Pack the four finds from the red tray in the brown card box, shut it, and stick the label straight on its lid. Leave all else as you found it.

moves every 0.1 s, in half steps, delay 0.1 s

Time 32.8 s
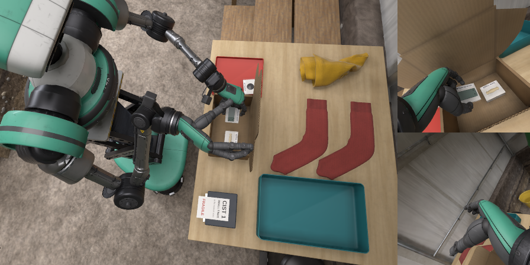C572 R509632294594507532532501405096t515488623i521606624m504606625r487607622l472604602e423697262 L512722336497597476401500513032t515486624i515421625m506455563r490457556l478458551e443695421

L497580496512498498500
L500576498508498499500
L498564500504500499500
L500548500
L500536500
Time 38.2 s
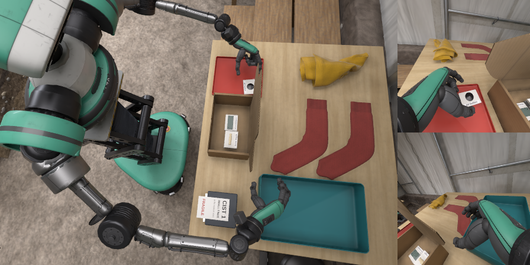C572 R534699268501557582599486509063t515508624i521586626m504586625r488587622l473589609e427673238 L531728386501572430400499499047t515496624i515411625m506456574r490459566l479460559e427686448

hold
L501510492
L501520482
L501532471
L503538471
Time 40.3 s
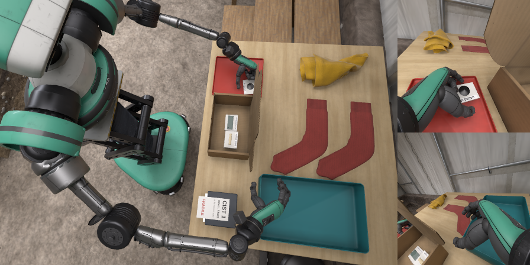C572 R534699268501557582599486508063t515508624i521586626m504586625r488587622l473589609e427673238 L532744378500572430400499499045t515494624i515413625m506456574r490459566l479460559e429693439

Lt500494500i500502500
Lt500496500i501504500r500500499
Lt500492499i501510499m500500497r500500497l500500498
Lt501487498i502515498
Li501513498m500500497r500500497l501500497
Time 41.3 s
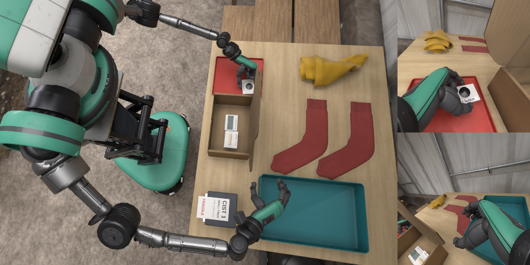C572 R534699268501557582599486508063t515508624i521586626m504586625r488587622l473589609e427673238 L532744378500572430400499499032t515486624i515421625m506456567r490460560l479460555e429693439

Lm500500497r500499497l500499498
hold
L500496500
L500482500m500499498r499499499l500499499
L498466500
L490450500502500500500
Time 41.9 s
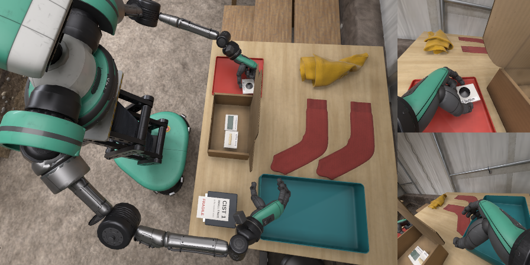C572 R534699268501557582599486508063t515508624i521586626m504586625r488587622l473589609e427673238 L532741378501572430400500499033t515486624i515421625m506455563r490458556l478459552e429692440

L477440498504502499500r500498499
L460428493508502499500
L447418485510504500500
L443416467514506501500
L450420448518506501500
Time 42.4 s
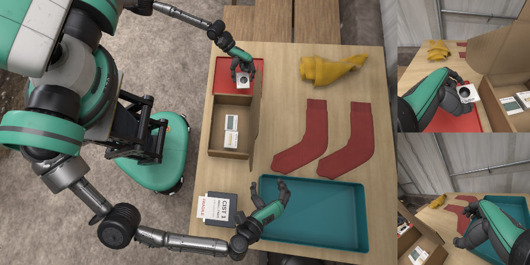C572 R534699268501557582599486508063t515508624i521586626m504586625r488587622l473589609e427673238 L522722375499577436400500501033t515486624i515421625m506455563r490457556l478458551e425685450

R500500498 L464434425522508500500
L477452407524508500500e552512460
L487470393524510498500
L488484388524510498500
L485500395526510497500
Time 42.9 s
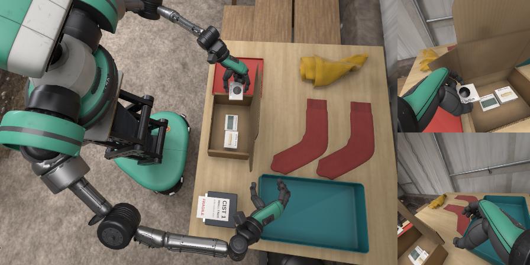C572 R534699268501557582599486508063t515508624i521586626m504586625r488587622l473589609e427674238 L516712352496589454400500508033t515486624i515421625m506455563r490457556l478458551e437689438

L482510410524508498500
L482514434520506498500
L486512456514504498500
L492508479
L497502494502502500500
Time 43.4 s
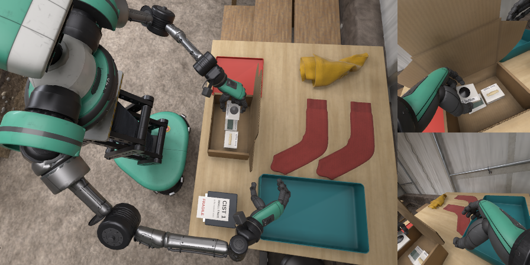C572 R534699268501557582599486508063t515508624i521586626m504586625r488587622l473589609e427674238 L512715337496595469401500512033t515486624i515421625m506455563r490457556l478458551e444692425

hold
hold
L498514498506500499500
L497532494512500498500
L497552492518500499500
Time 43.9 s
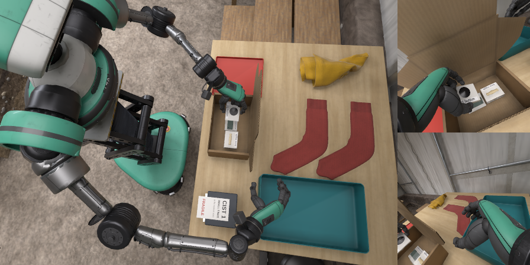C572 R534699268501557582599486508063t515508624i521586626m504586625r488587622l473589609e427674238 L512718337496596473401500513033t515486624i515421625m506455563r490457556l478458551e444692424

L499566492520498498500
L497570494514498498500e497508484
L498568498
L498554500502500500500t502485498l500500499
L498540500
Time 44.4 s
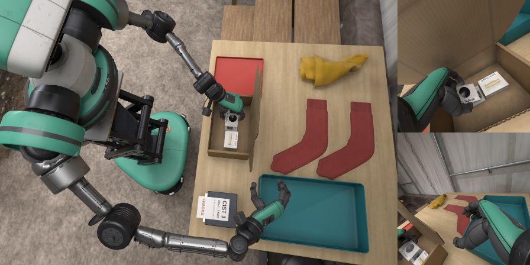C572 R534699268501557582599486508063t515508624i521586626m504586625r488587622l473589609e427673238 L512735336497598482401499512033t515486624i515421625m506455563r490457556l478458551e443695420

L500528500
L500526500t501488499i501511499
L500516498t500496500i500504500
Lt499501500i500499500
Lt499501500i500499500
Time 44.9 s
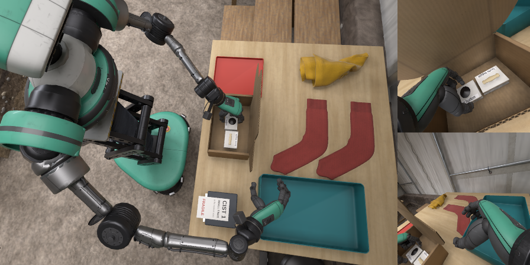C572 R534699268501557582599486508063t515508624i521586626m504586625r488587622l473589609e427673238 L512740336497598482401499512035t516488624i515420625m506455563r490457556l478458551e442696420

Lt499502500i500498500
Lt500502500i500498500
Lt500505500i500495500m500501502r500501501l500500501
Lt500510500i500490500m500501506r500501502l500501503
Lm500502507r500502506l501502506
Lt500505500m500501507r500501504l501501504
Lm500500505r500502506
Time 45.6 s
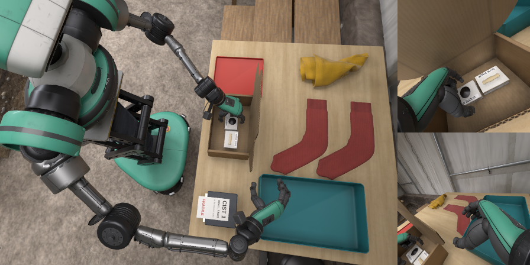C572 R534699268501557582599486508063t515508624i521586626m504586625r488587622l473589609e427673238 L512740336497598483401499512049t515498624i515409625m506457569r490458560l478460555e442696420

Lm500499504r500501505l500500502
hold
Lr500500502
Ll501500502
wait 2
Ll500501501
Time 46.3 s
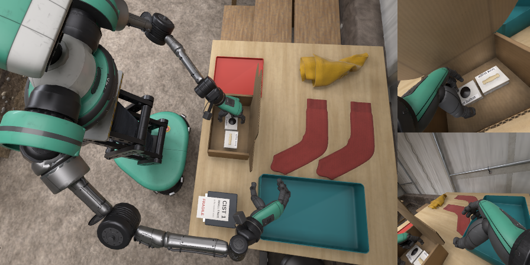C572 R534699268501557582599486508063t515508624i521586626m504586625r488587622l473589609e427673238 L512740336497598483401499512051t515498624i515409625m506456574r490460566l479461559e442696420

R501500504
R505502515
R512504530e511498506 L500502502
R523506547 L500510502
R530508556 L498520500
R522510553 L498524498
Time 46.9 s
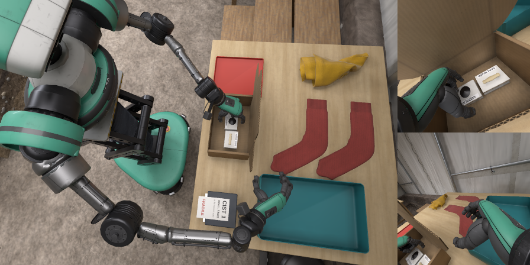C572 R538700277501557582599486509063t515508624i521586626m504586625r488587622l473589609e431674241 L512742336497598483401499512051t515498624i515409625m506456574r490460566l478461560e441696420

R507506539 L500524500
R498502521 L500514500
R497500507500498500500
Lm500500501
R502500500500500500500
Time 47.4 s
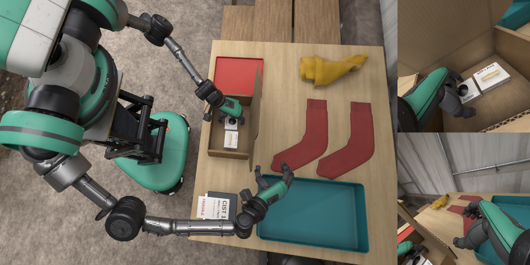C572 R539701282500557582599486509063t515508624i521586626m504586625r488587622l473589609e432675243 L512745336498598482401500512051t515498624i515409625m506456574r490460566l478461560e441697419

L498504500
hold
hold
R478500500500498500500 L498508500
R456500502 L498512500
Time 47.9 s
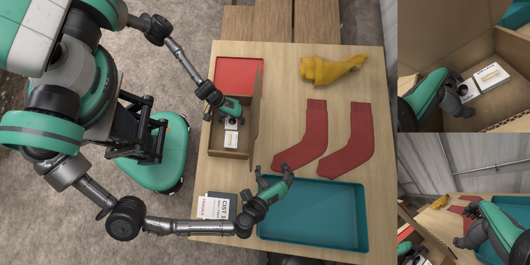C572 R538701282500557582599486510063t515508624i521586626m504586625r488587622l473589609e430675241 L512745336498598482401500512051t515498624i515409625m506457574r490460566l478461560e441697419

R443502500500504500500 Lm500500501
R443500502502510500500
R445502510502512500500t500499500e429496454 L498512500
R447502520500514500500
R455502532500514500500
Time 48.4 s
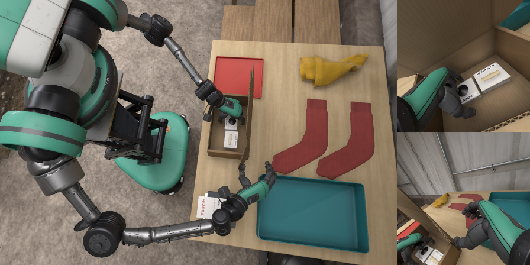C572 R523702284507557582599486501061t514510624i521586626m504586625r488587622l473589609e413675230 L512745336498598482401500512051t515499624i515409625m506457574r490460566l478461560e441697419

R465502541502512500500t502496501 Lt500499500
R480502548502512500500 Lt500498500
R493502550502512500500i500499500m500499500r500499500l499499500
R503500552t502499500
R511500551t502499500m500497500r500497500 Lm500500502
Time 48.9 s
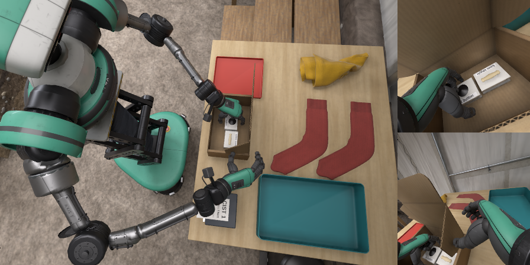C572 R519703295516557581599486490065t515506625i521586626m504586625r488586622l472588609e409672227 L512745336498598482401500512051t515499624i515409625m506457574r490460566l478461560e441697419

R514500546t501502500i500497500m500497500r500497500l500497500
R513500540t500506500i500496500m500495500r500495500l500495500
R510500535t500508500i500496500m500496500e519498507 Lm500499501
R510500531t500505500i500496500m500495500r500495500l500496500e518498507
R511500527t501503500i500496500m500496500l500497500 Lt500498501
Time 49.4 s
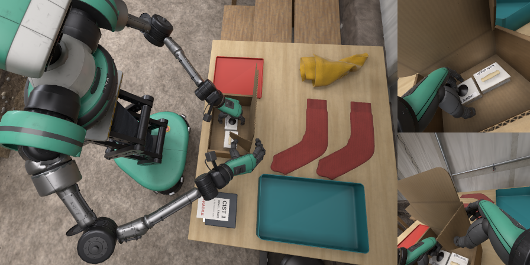C572 R521702305516557581599486490053t514512625i521581626m504580625r488580622l472582609e415673229 L512745336498598482401500512051t515499624i515409625m506457574r490460566l478461560e441697419

R510500525t501502500i500498500m500499500r500495500l500495500
R508500521t501505499i500498499r500497500
R505502519t501508499i500496499m500498499r500497500l500497500
R505502515m500496499r500496500l500496500 Lt500498500
R502502514t501506500i500496500m500496500r500495500l500496500
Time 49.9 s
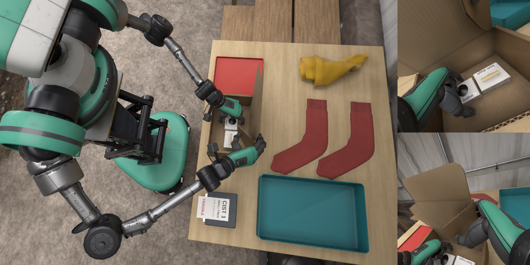C572 R523703310516557581599486490043t514518624i521576625m504576625r488574622l472576609e417674231 L512745336498598482401500512050t515498625i515409625m506457574r490460566l478461560e441697419

R500500512i500496500m500496500r500496500l500496500
R500500510t501504500i500496500m500497500r500496500l500496500
R501502508t501505500i500496500m500497500r500497500l500496500 Lt500498500
R501502506t502506499m500497500r500497500l500497500
R499502504t502507499i500496500m500496500r500497500l500497500
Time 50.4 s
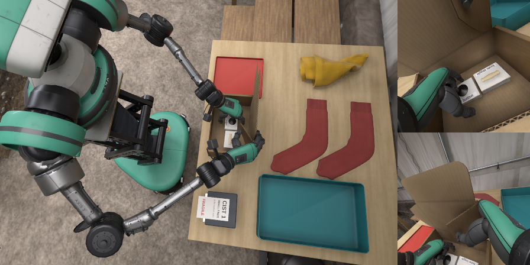C572 R522703312516557581599486490033t514523624i521571625m504571625r488568622l472570609e418675232 L512745336498598483401500512051t515498624i515409625m506457574r490460566l478461560e441697419

R499502504t501508499i500495500m500496500r500497500l501497500
Rt501508499i500493499m500496500r500498499
Rt501508498i500492498m500495499r500497499l500497500
Rt500509498i500491498m500495499r500497499l500497500
Rt500509498m500495499r500499500l500497500
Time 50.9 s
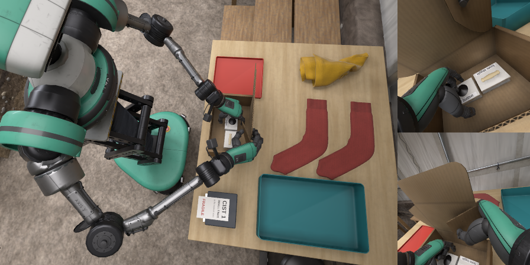C572 R522703313516557581598486490019t515530623i521565624m504565624r488565621l472565609e417675232 L512745336498598482401500512051t515498624i515409625m506457574r490460566l478461560e441697419

R502502502t500508498i500493499m500496499
Rt500508498i500493499m500496499r500499500l500498500
Rt500508498i500492498m500495499l500497500
Rt500508498i500492498m500495499 Lm499499501
Rt501508498i499492498m500495499r500499500l500497500
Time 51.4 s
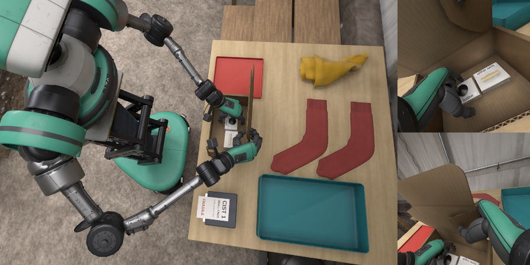C572 R522703313516557581599486490007t515538622i521559624m504560624r488563621l473561609e418675232 L512745336498598482401500512051t515498624i515409625m506456574r490460566l478461560e441697419

Rt501509497i499491498m500495499 Lt500497500
R504500499t500505499i500496499m500498500l500499500 Lm500500501
R510500498t500500499i501501500m500501500r500501500l500501500
R511500496t500499500i501502500m500502500r500502500l500503500
R505500493t500498500i500502500m500502500r500503500l500504500
R498500486t500498500i500502499m500503499r500503500l500504500 Lm501500501
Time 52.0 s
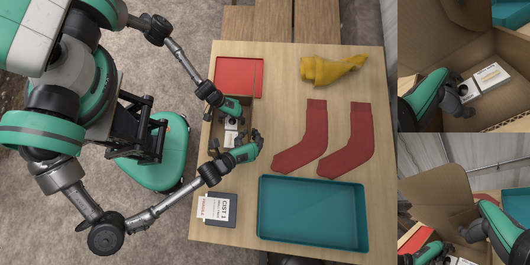C572 R523703312516557581599486490011t515535622i522562625m504561624r488565621l472562609e418675233 L512745336498598482401500512051t515498624i515409625m506456574r490460566l478461560e441697419

R495500474t500498499i500502499m500503499r500503500l500503500
R495500462t500498499i500502499m500503499r500503500l500503500 L498502500
R496500454t500488502i499510501m500510501r500509500l500512500 L498486502
R492500445t500484502i499513501m500511501r500509500l500512500 L499458504t501500500
R485500440t500483502m500509501l500510500 L499428508498500500500t500502500m500500499
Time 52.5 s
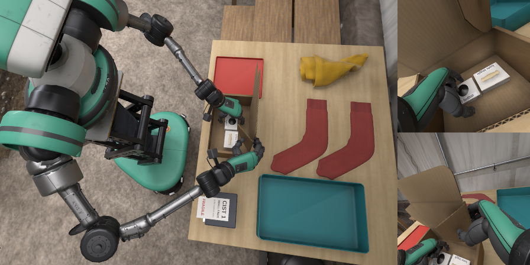C572 R522703302516557581599486490035t515522624i521573625m504572624r488574621l472574610e414672229 L512741336497598483401499512048t515496624i515409625m507456575r490460566l478461560e441696420

R479502437500502500500t500491501i500503501m500504501 L498414525494502499500t500499500i500502500e511476537
R475502439t500499500i500499500 L495412550490502500500t500489500i501511500m500500498r500500499l501500499
R468504459498500500500t500508500i500495500m500496500r500496501l500495500 L496418578484502501500t500498500i500502500m499500500r500500501l501500500
R461504487496498501500t500511500i500495500m500495500l500491500 L497430596480504500500t500491500i500509500m500500499r500500499
R445508508492498503500t500507500i500495500m500495500r500496500l500497500 L503442607478506500500t500503500i500497500m500500501r500500501
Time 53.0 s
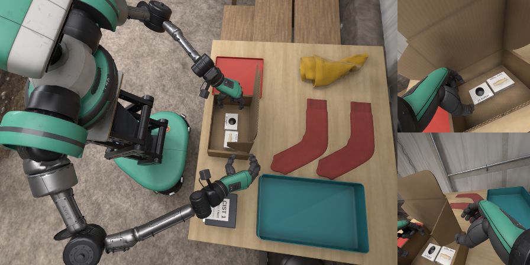C572 R515703290516558580599486490037t515521624i521573625m504573625r488573622l472573610e404670224 L511720350498596472401502514040t515491625i515415625m506456574r490460566l479461559e438689436

R420514520489498506500t500504500i500495500m500495500r500495500l500496500e462448470 L508452612478506500500
R410518532487498506500t500503500i500495500m500495500r500495500 L518462611478508500500
R411522546487498506500i500498500m500499500 L528472603478510500500
R422524563485496509500t501515496i500493498m500497499 L543478592476510500500
R437528582484496511500t500503500i500498500m500499500 L569480579473512499500
